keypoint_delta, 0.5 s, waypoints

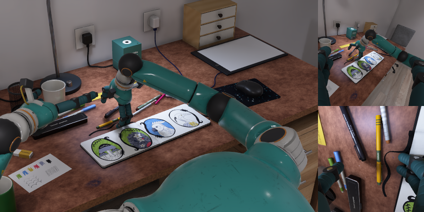R -136 933 1467, -27 91 32, 58 42 -70, 91, tips 0 -55 145, 12 53 146, -12 52 147. L -211 635 1060, 37 16 92, 91 -25 -32, 126, tips 0 75 145, 12 -74 147, -12 -74 147. Camera 974, 1 53 85, 100 -2 0

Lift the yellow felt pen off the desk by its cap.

R499491498514511480483488520t500513496i500484490m500484490 L500500500500500500500500500
